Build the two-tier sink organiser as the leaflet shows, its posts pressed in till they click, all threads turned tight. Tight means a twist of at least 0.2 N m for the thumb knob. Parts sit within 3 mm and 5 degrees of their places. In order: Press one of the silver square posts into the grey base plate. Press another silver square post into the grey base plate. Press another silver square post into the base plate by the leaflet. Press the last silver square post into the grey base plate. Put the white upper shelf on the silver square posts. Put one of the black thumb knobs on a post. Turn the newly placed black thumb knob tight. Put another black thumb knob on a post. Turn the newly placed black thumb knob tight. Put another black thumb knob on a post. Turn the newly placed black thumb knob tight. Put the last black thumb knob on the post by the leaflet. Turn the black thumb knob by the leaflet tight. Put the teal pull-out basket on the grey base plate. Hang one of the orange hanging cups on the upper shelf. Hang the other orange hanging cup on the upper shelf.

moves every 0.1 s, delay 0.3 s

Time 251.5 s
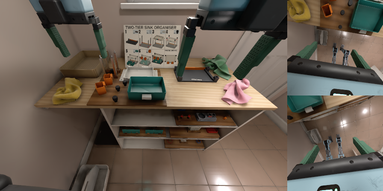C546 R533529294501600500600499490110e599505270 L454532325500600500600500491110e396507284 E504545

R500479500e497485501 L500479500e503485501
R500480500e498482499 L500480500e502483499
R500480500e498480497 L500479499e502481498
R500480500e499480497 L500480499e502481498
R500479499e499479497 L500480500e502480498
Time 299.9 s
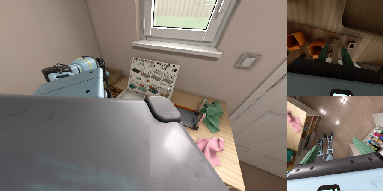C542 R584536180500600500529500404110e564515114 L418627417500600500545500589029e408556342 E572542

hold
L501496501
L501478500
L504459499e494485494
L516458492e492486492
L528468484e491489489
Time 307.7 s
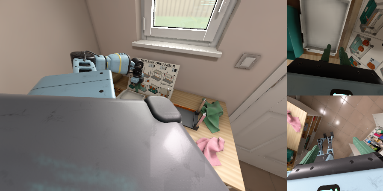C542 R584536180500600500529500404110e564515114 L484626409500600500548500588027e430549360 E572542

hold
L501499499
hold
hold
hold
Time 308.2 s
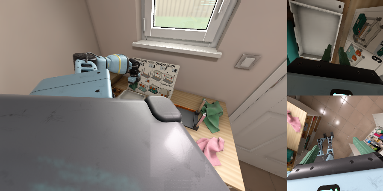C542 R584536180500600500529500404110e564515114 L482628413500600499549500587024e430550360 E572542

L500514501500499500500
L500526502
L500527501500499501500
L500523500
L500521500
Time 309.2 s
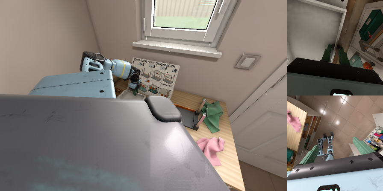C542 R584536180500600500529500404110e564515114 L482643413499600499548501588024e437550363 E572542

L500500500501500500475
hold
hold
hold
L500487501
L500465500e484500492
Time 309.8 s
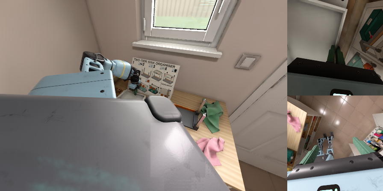C542 R584536180500600500529500404110e564515114 L482643413499600500548500588003e437550363 E572542

L500449499e480501490
L500443499499500500500
L504442498
L508446496499500500500
L518450492
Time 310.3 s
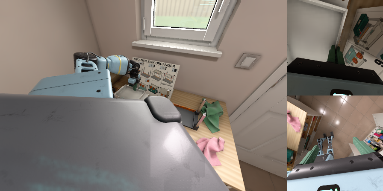C542 R584535180500600500529500404110e564515114 L482624413500600501548500588003e430550360 E572542

L530457487
L540468483e518502510
L546479481
L549488480
L551492478499499500500
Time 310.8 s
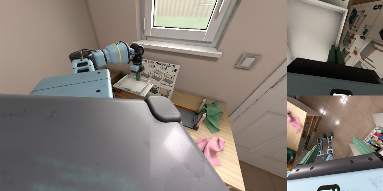C542 R584536180500600500529500404110e564515114 L494600408500600500548500588003e432548361 E572542

L551494477
L551494477
L550495478
L550495479
L551495478
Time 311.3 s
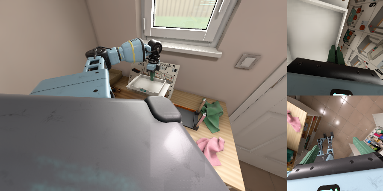C542 R584536180500600500529500404110e564515114 L521596396500600500546500589003e449547367 E572542

L551494478499499500500
L551494478
L550494478
L550496478500500500500e547495496
L549498479e547494493
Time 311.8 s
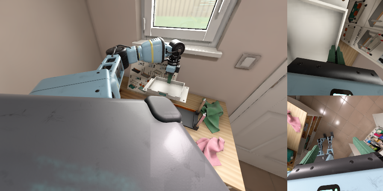C542 R584536180500600500529500404110e564515114 L548593384500600500545500589003e473546370 E572542

L540506483
L526520488
L512524494
L503513498
hold
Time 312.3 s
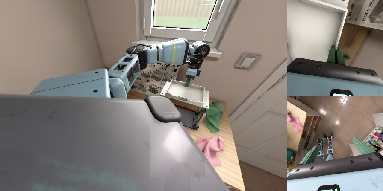C542 R584536180500600500529500404110e564515114 L570596374500600500545500589003e494545367 E572542

L499499500
hold
L499502501499500501500
L499507501
L500510501499499502500
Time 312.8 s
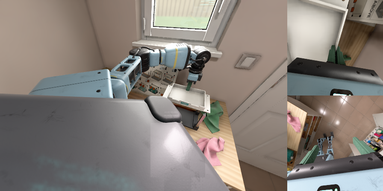C542 R584536180500600500529500404110e564515114 L572600373500600500545500589003e495547367 E572542

L500509501
L500508500
L499508500
L499508500
L500509500
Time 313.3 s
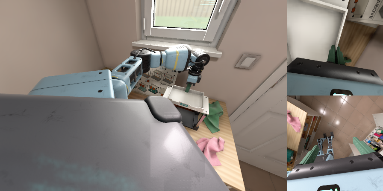C542 R584536180500600500529500404110e564515114 L571605374498600500545501589003e496548366 E572542

L500508499
hold
hold
hold
L500502500500500500521
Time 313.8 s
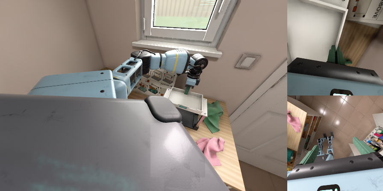C542 R584536180500600500529500404110e564515114 L571608374499600500545501589003e496550366 E572542

hold
hold
hold
L498490500
L495470501499499500500
L484463506500494500500
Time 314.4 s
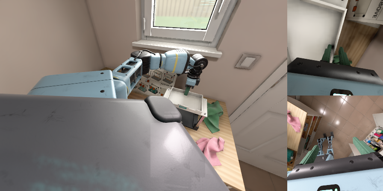C542 R584536180500600500529500404110e564515114 L572608374499600500545500589024e496550366 E572542

L467476512500488500500
L455493516500484500503
L450503518500483500500
L451507518500483501500
L451508518500482501500
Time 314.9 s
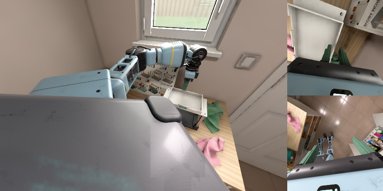C542 R584536180500600500529500404110e564515114 L561596378499600500533500594024e483546369 E572542

L451507517500482500500
L450508518500482500500
L450508518499482500504
L450508518499483500500
L450507518500483500500e461500490
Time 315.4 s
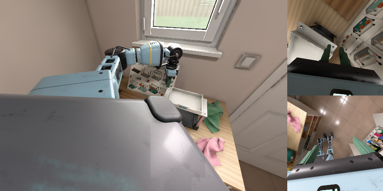C542 R584536180500600500529500404110e564515114 L535600387499600500501500600027e458547369 E572542

L451507518500482500500e464503489
L451507518500482500503
L451507518500483500500
L450509518500483501500
L451507517500482500500
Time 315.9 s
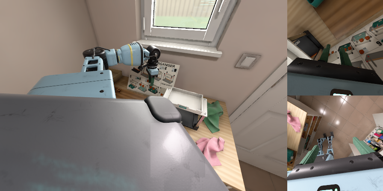C542 R583535180500600500529500404110e564515114 L508604397500600499468501595034e437547363 E572542

L451507517501482500503e475501485
L450508518501483500500e479503486
L450508518500483500500e482501487
L451508518500483501500e485501488
L451506518500482500503e487500490
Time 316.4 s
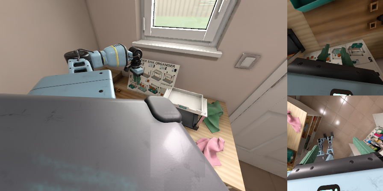C542 R584536180500600500529500404110e564515114 L481608407500600500439500579037e423547355 E572542

L451508517500482500500e490501492
L451507518500482500500e493502494
L451508518500483501500e496503496
L453510517501483500500
L456515516501484500500
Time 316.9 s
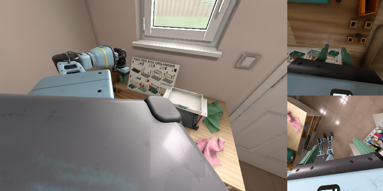C542 R583535180500600500529500404110e564515114 L454612417500600499416501554040e417548351 E572542

L466521512500488501500
L481528507500494501500
L492525504501497500500
L498512502
L500503500
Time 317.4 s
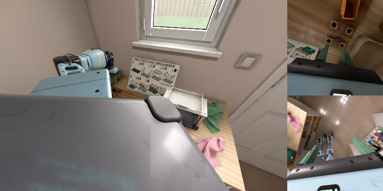C542 R584536180500600500529500404110e564515114 L432621425500600499405500530040e419551352 E572542

hold
hold
L501515498e501507501
L501529496e502514501
L501531498
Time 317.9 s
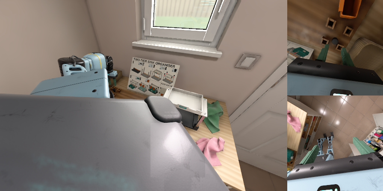C542 R584536180500600500529500404110e564515114 L431626426500600500404500528040e419552352 E572542

L501525500
L501514500
hold
hold
hold
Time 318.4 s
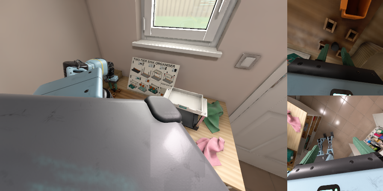C542 R584535180500600500529500404110e564515114 L432638425500600500404500529040e421557353 E572542

L500500500500500500460
hold
hold
hold
L500497500
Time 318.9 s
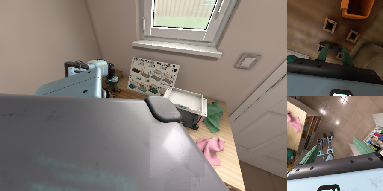C542 R584535180500600500529500404110e564515114 L432639425500600500404500529029e421557353 E572542

L500478500
L501457499
L504447497499499500500e489481492
L511448495499497500500e491485493
L522454492500495500500e492487494
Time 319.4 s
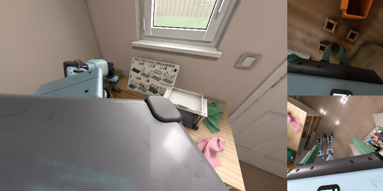C542 R584535180500600500529500404110e564515114 L432632425500600500404500528024e418553352 E572542

L532461488500492500500e494488495
L540472484499490500500e498491498
L546480482499488500500e502495502
L549487481499488500500e505497504
L550492480499488500500e508498507
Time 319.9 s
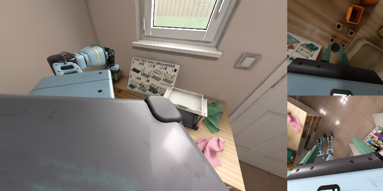C542 R584535180500600500529500404110e564515114 L443608420500600501402500519024e414546349 E572542

L551494480499487500500e510500508
L551494480500487500500e513500511
L550495480500487500500e515500512
L550493481500487499500e517500513
L550494481499487499500e523501516
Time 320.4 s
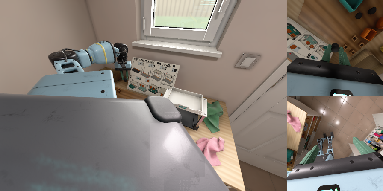C542 R583535180500600500529500404110e564515114 L469602409499600500400499496024e419545353 E572542

L551494480499487500500e525502516
L550494480500487500500
L550493480500487500500
L550494480500488500500
L551494480500488500500
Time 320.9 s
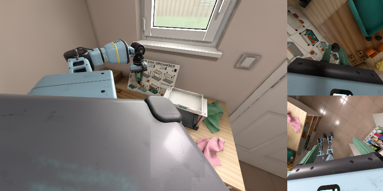C542 R584536180500600500529500404110e564515114 L496599398500600500404500472024e431545361 E572542

L550494481499487500500
L550494480499487500500
L551494480500487499500
L550494480500487499500
L550493480500487500500
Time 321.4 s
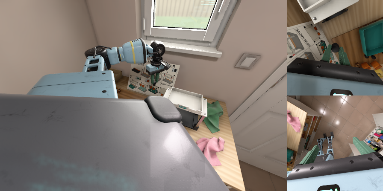C542 R584536180500600500529500404110e564515114 L523595387499600499413499450024e452546368 E572542

L550493480500488500500e547498502
L551494480500488500500
L550493480500487500500
L550495480500487500500
R500500500 L550493480500487499500
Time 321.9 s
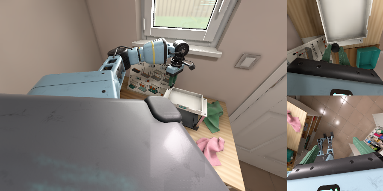C542 R584536180500600500529500404110e564515114 L551592376500600500428500431024e478547370 E572542

L550494480500488499500
L550494480501488500500
L550495480501487500500
L547498481500488500500
L535511486500491499500
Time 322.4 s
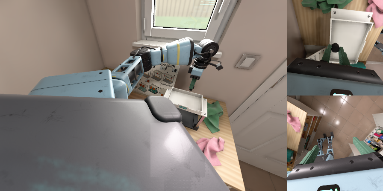C542 R584536180500600500529500404110e565515114 L578589365500600499446499416024e505546363 E572542

L521523492500495499500
L509520498
hold
hold
hold
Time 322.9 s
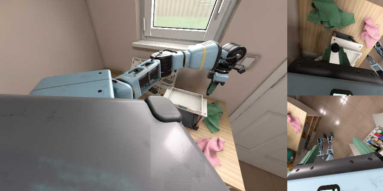C542 R584536180500600500529500404110e564515114 L596594358500600499461499408024e520548354 E572542

L499506501e499499502
L499513502500499500500
L499514502
L500511501500500500500
L500511500
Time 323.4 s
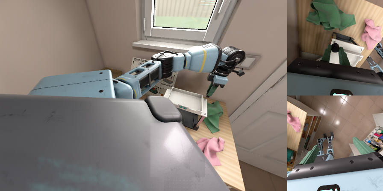C542 R584536180500600500529500404110e564515114 L596596358500600500461500408024e520548354 E572542

L500510500
hold
L499504499
hold
hold
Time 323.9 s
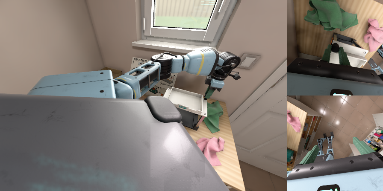C542 R584536180500600500529500404110e564515114 L596602358501600500461500408024e519550354 E572542

L499502499500500501510
L499502499500500501509
hold
hold
hold
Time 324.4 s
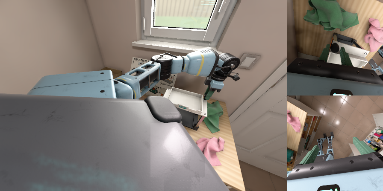C542 R584536180500600500529500404110e564515114 L596602358500600500461500408033e519550354 E572542

L501499501
L502498501500500500480
hold
hold
hold
L501499500500512500500
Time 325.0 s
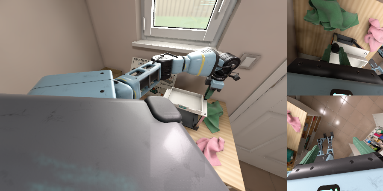C542 R584536180500600500529500404110e564515114 L597602358500600500461500408024e520550354 E572542

L501499500500534500500
L500499499500549499500
L500499499500554499500
L500499499500555500500
L500499499500555500500
L500499499500555500500
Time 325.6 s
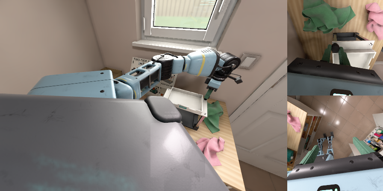C542 R584536180500600500529500404110e564515114 L597602358500600500420500440024e520550354 E572542

L500500500500554499500
L499500500500554499500
L499500500500555500500
L499500500500555500500
L499500501500554500500
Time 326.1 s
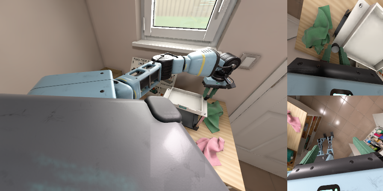C542 R584536180500600500529500404110e564515114 L597602358500600500407500536024e520550354 E572542

L498500501500554500500
L498500501500554499500
L498500501500555500500
L498500501500555500500e499496501
L498500501500554500500
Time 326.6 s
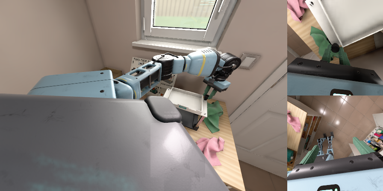C542 R584536180500600500529500404110e564515114 L597602358500600500482500598024e520550354 E572542

L498500501500554500500
L498500501500554500500
L498500502500555500500
L499500502501555500500
L499500502501554500500
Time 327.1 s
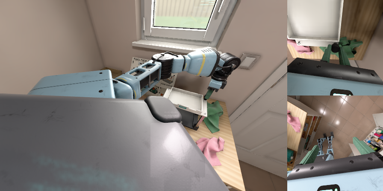C542 R584536180500600500529500404110e564515114 L597602358500600500575500566024e520549354 E572542

L499500501500554500500
L499500501500555500500
L500500501501555499500
L500500501500555499500
L500500501500554499500
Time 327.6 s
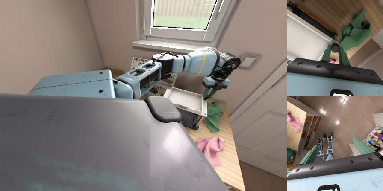C542 R584536180500600500529500404110e564515114 L597602358499600499596500471024e520549354 E572542

L501500501500555499500
L501500501500542499500
L501500500500520499500
hold
L501500500500501500500
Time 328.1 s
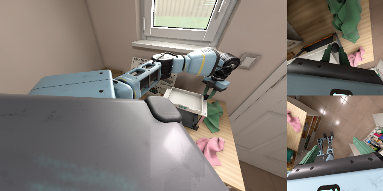C542 R584536180500600500529500404110e564515114 L597602358499600500527500404024e520549354 E572542

hold
hold
L501500500500500499510
L501500500500500499509
L500500500
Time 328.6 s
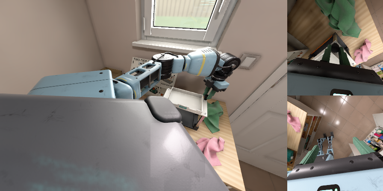C542 R584536180500600500529500404110e564515114 L597602358499600500517500401024e520549354 E572542

hold
L500500500500487501500
L500500500500465501500
L500500500500450500500e499497500
L500499500500444500500
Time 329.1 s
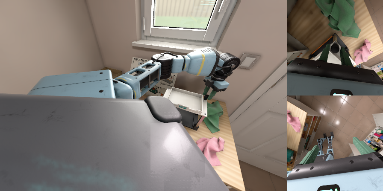C542 R584536180500600500529500404110e564515114 L597602358500600500519500402033e520549354 E572542

L500499500499444500500
L500501500499444500500
L500500500500444500500
L500499500500445500500
L499500500500444500500
